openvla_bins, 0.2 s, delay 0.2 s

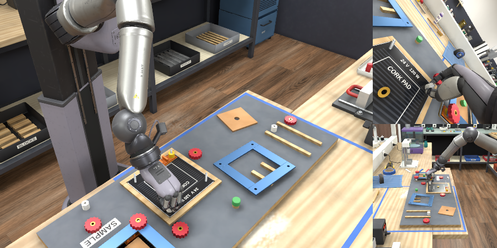R -36 178 777, 0 79 61, 72 43 -55, 4, tips 13 28 104, 13 50 105, 6 38 53, -8 36 47. Camera 660, 0 -79 -61

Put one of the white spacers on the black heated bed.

128 128 128 128 128 128 0 128 127 128 128 129 129 128 128 128 128 128 128
